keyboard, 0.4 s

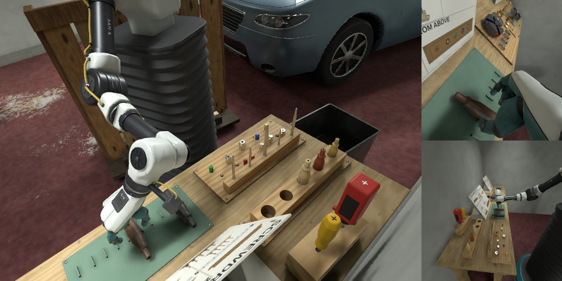R -240 541 281, -9 99 11, -79 0 -61, 33, tips 15 14 124, 15 80 126, 6 44 74, -10 40 66, -21 39 59. Base. Camera 598, -6 68 73, 100 9 0

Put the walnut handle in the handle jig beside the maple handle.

> f4 x2 thumb -1 2 0 index 0 -2 1
